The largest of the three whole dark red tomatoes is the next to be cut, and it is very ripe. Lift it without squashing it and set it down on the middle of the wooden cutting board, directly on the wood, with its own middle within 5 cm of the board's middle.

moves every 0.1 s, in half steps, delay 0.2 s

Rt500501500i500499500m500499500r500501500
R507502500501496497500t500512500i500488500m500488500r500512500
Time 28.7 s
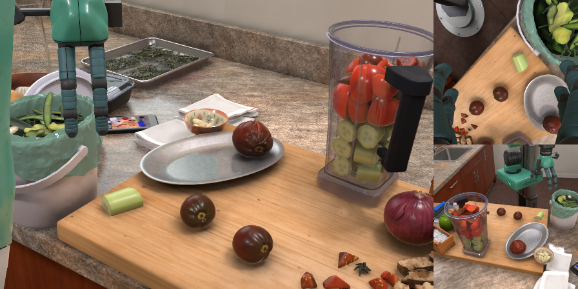C528 R457580426500600500477500597126t518426647i518574647m482574647r482426647e457495354

R518504503501490494500
R537508508502484492500t500505500i500499500m500499500r500501500
R559512513504480491500t500507501i500489502m500489502r500511502
R579516526504476491500t500499500i500497500m500497500r500503500
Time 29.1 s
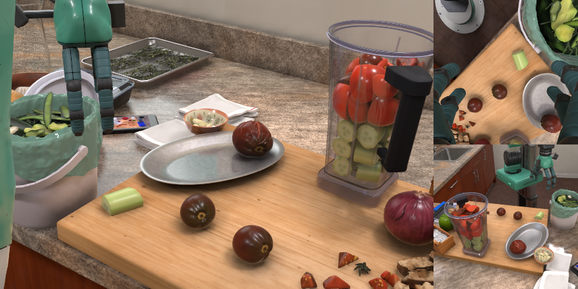C528 R459580426502600501473500596110t518437647i518563647m482563647r482437647e457496354

R592520540504474488500t500500499i500498499m500498499r500502499
R597524555506472487500t500503500i500495500m500495500r500505500
R595528566508470486500t500517501i500476501m500476501r500524501
R589528572508468486500t500504500i500494500m500494500r500506500
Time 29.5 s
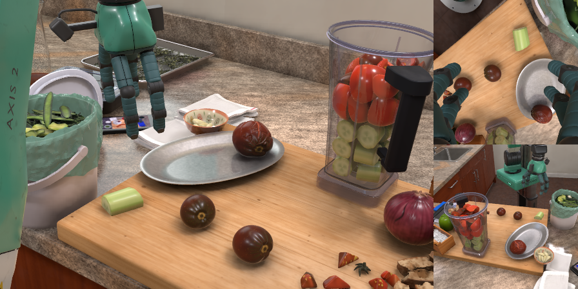C528 R472583431507600503460500592106t518438647i518560648m482560648r482440648e461497357

R583526578508468486500t500494499i500509498m500509498r500491498
R577526584511468487500
R575526588512470488500
R573530589512470488500
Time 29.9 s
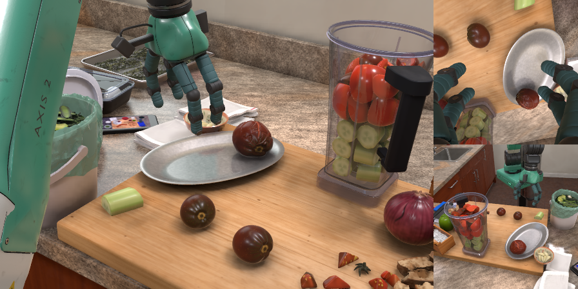C528 R491589447516598511440500580097t518442647i518555648m482555648r482445648e467504367

R571532590512470488500
R567534586511472491500
R559534581511474491500
R547534570510478494500
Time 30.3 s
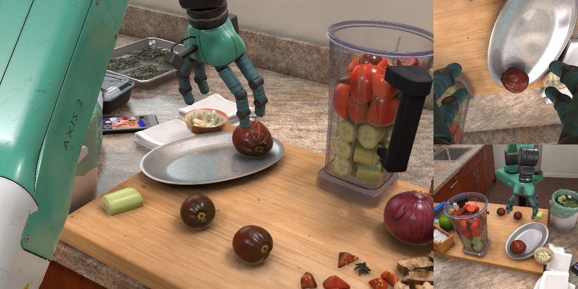C528 R506594464519596522425500566106t518439647i518560646m482560646r482440646e474515378

R536534558510480494500
R525528541509484495500
R517520527
R508510516
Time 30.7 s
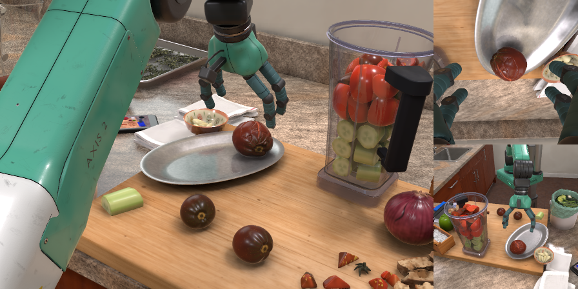C528 R514601477519593530416500554106t518439647i518561646m482561646r482439646e480527387

hold
hold
R499500498500498500500
hold
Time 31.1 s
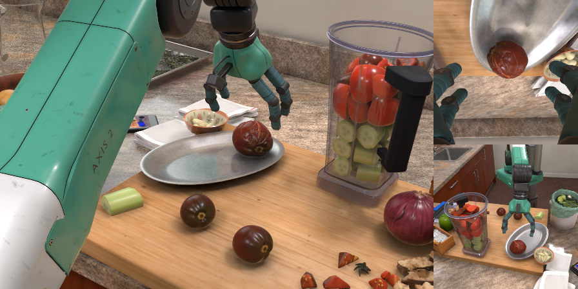C528 R516603480519593532415500552106t518439647i518561646m482561646r482439646e481531389

R500500500
R501502502t500506500i500495500m500495500r500505500
R502508503
R504522510i500495500m500495500r500505500
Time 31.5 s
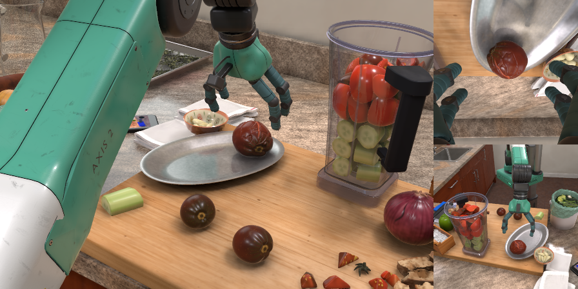C528 R516603480519593532414500551106t518439647i518560646m482560646r482440646e482531389

R507540515t500502500i500494500m500494500r500506500
R508556521
R512560523t500502500i500496500m500496500r500504500
R511558522t500503500
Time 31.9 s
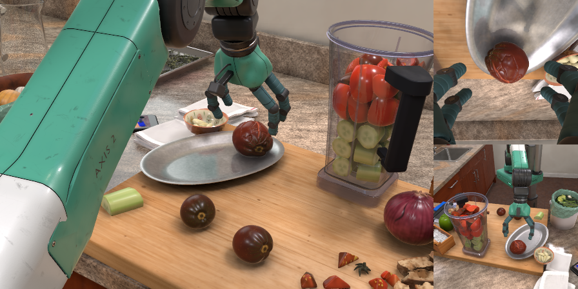C528 R517608482519593532414500551093t518445647i518553646m482553646r482447646e482534391

R510548517t500503500
R508538514t500501500i500496500m500496500r500504500
R505526509t500505500i500489500m500489500r500511500
R503516505t500502500i500501500m500501500r500499500
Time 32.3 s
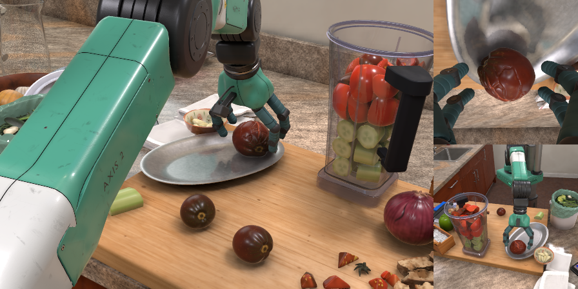C528 R519619486519593532414500551087t518448647i518551646m482551646r482449646e484544395

Ri500504500m500504500r500496500
R501504502
Rt500498500
hold
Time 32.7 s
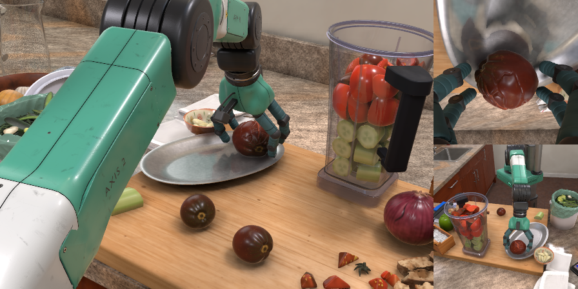C528 R519621487519593532414500551083t518451647i518549646m482549646r482451646e484547396

Rt500501500i500498500m500498500r500502500
Rt500512500i500488500m500488500r500512500
Ri500488500m500488500r500512500
Ri500489500m500489500r500511500
Rt500499500i500495500m500495500r500505500
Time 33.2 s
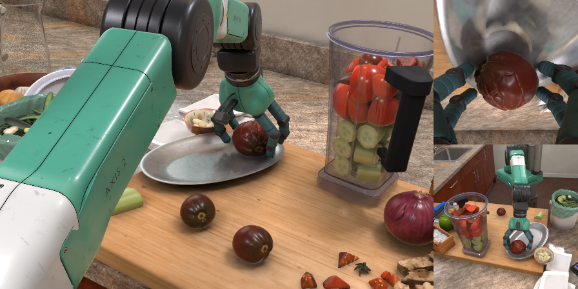C528 R519621487519593532414500551077t518454647i518547646m482547646r482453646e484548397

Ri500495500m500495500r500504500
Ri500495500
Rm500495500
Ri500495500
Ri500498500m500498500r500502500
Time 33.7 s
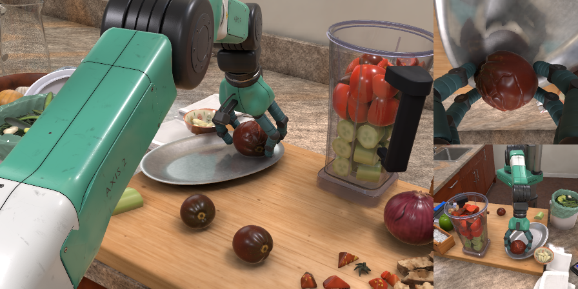C528 R519621487519593532414500551068t518457647i518541647m482541647r482460647e485547396

Rt500504499i500494499m500494499r500506499
hold
Rt500504500
Rt500504500i500494500m500494500r500507500
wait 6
R500492500
R500484500
R500472500
R500466500t500504500r500507499
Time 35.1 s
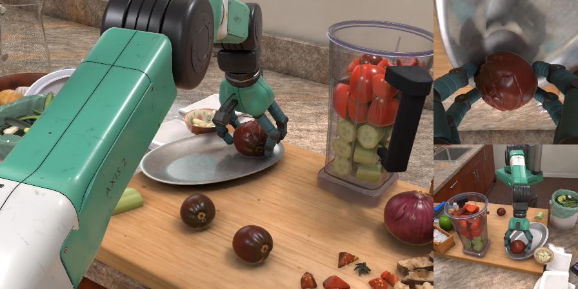C528 R519621487519593532414500551066t519458647i518540647m482540647r482460647e485547396

R500466500
R500474500
R500484500
hold
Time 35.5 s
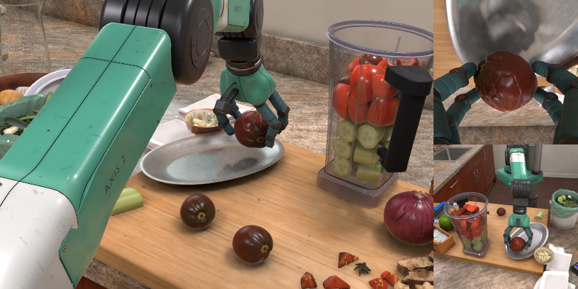C528 R519616487519593532414500551066t519458647i518540647m482540647r482460647e484546396

hold
hold
R499492498
R500482496
R501468483
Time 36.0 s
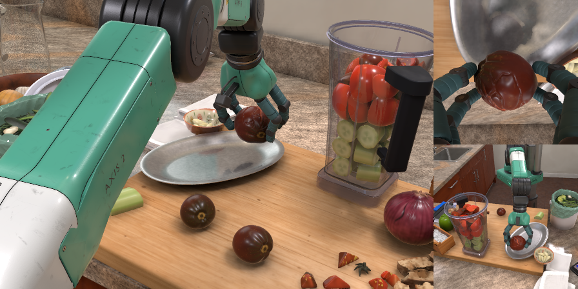C528 R519614487519593532414500551066t519458647i518540647m482540647r482460647e484545396

R501462464
R504466437
R503478414
R508490399
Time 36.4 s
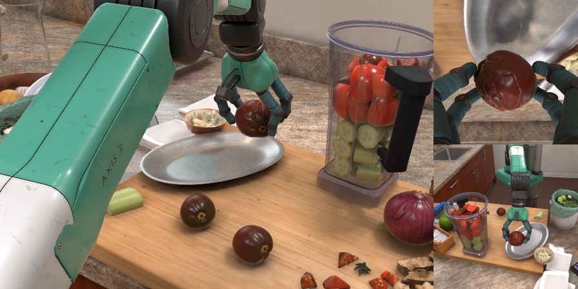C528 R520608483519593532414500551066t519458647i518540647m482540647r482460647e484539393

R513496391
R522498390500502500500
R530498392
R541498398
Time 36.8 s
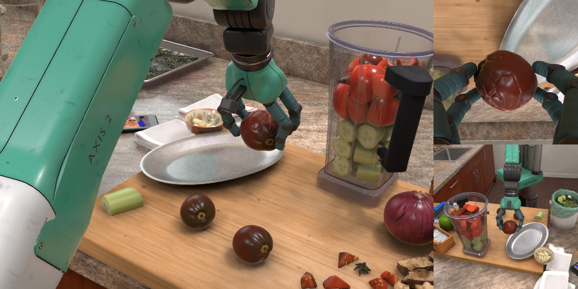C528 R522607464519593533414500551066t519458647i518540647m482540647r482460647e484521380

R548502402
R552512409
R549524419
R538540439
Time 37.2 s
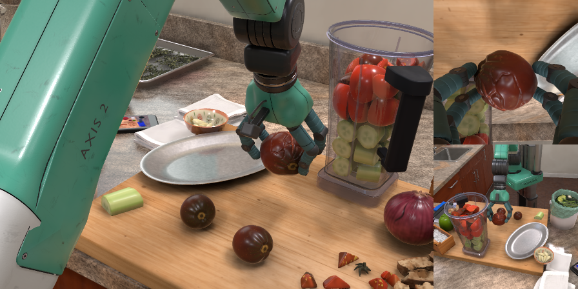C528 R529607444520592533415500552066t519458647i518540647m482540647r482460647e486510368

R524552459
R512552478
R505546490
R501532497
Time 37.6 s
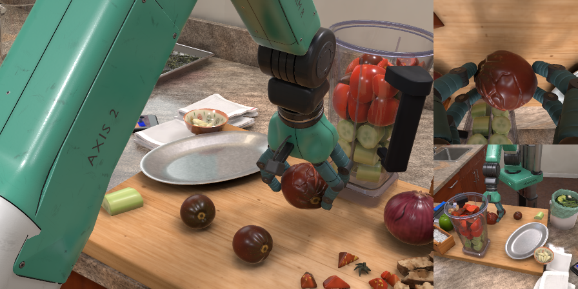C528 R536613434519592533415500552066t519458647i518540647m482540647r482460647e491509363

R500522500
R500510500
R500504500
hold
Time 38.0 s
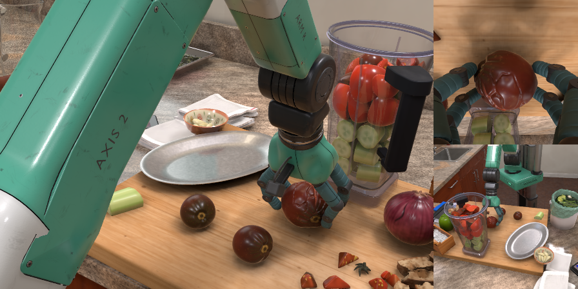C528 R537621433519593532415500552066t519458647i518540647m482540647r482460647e494512366

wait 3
R500500500
R500504500
hold
R500506500
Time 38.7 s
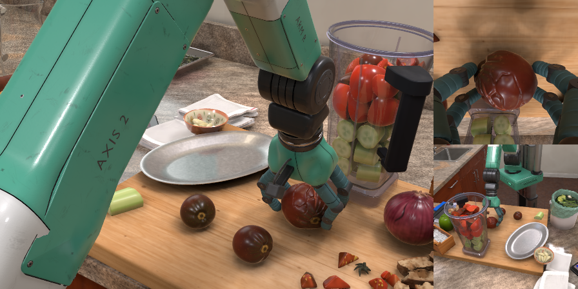C528 R537621433520593532415500552066t519458647i518540647m482540647r482460647e494512366

R500504500
R499506498
R500498500
hold
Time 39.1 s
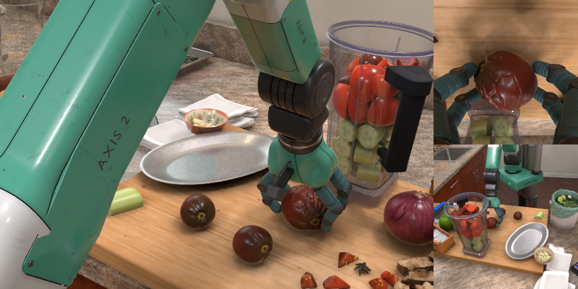C528 R537622433520593532415500552066t519458647i518540647m482540647r482460647e494513366

R500498500
hold
hold
hold
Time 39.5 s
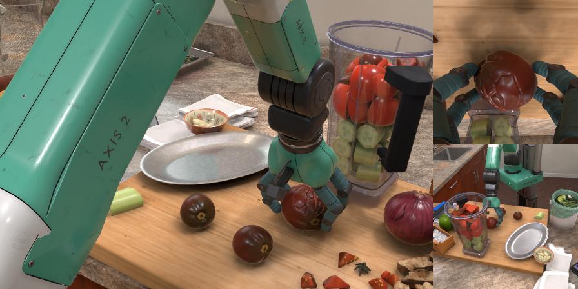C528 R537622433520593532415500552066t519458647i518540647m482540647r482460647e494513366

R500502500t500502500i500496500m500496500r500505500
Rt500495500i500504500m500504500r500496500
Rt500488500i500514500m500514500r500486500
R499498498t500486500i500516500m500516500r500483500
R498492497
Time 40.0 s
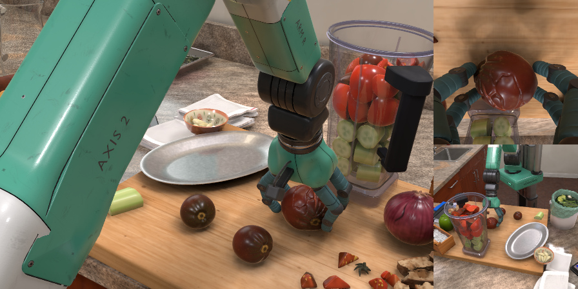C528 R537622433520593532415500552071t519455647i518542647m482542647r482458647e494513366

R497486495
R495476491
R493464488
R490448483
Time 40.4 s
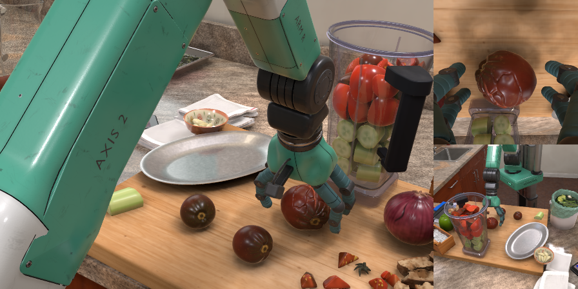C528 R536621432520593532415500552097t519443647i518556647m482556647r482443647e494512366

R486436478i500501500
R482422474
R479414470
R479418473
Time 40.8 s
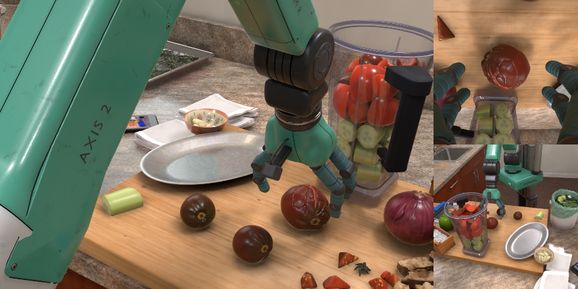C528 R534610428520593532415500552097t519443647i518557647m482556647r482443647e490506360

R480428479
R484448486
R490466492
R497484495
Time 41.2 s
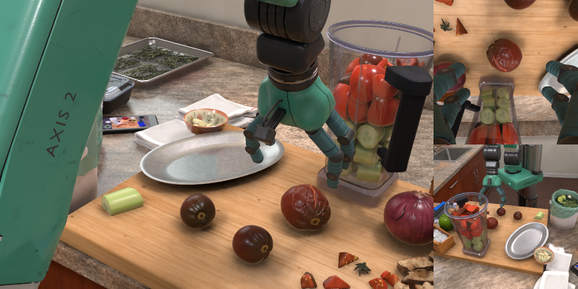C528 R530595424520592533415500552098t519443647i518557647m482556647r482443647e483498350

R499494498
hold
hold
hold
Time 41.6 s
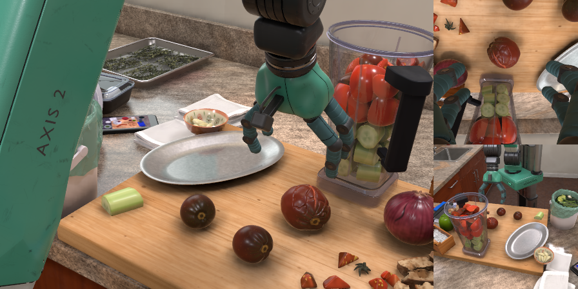C528 R529592423520593532415500552098t519443647i518557647m482556647r482443647e481496348

hold
hold
hold
hold
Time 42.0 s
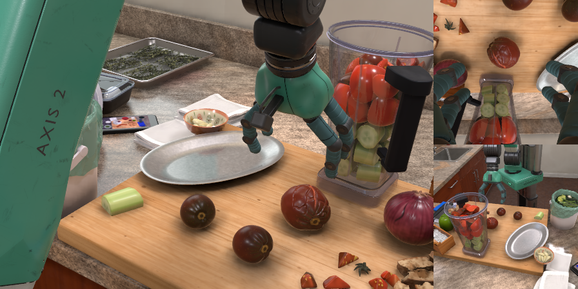C528 R529592423520593532415500552098t519443647i518557647m482556647r482443647e481496348

hold
hold
hold
hold
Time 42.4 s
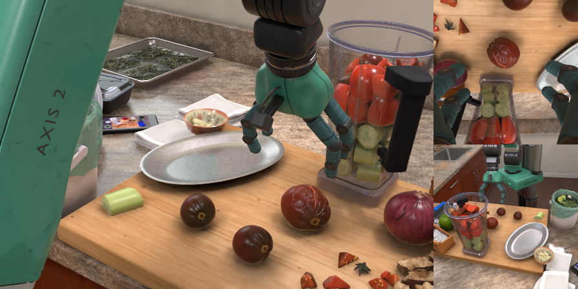C528 R529592423520593532415500552098t519443647i518557647m482556647r482443647e481496348

done
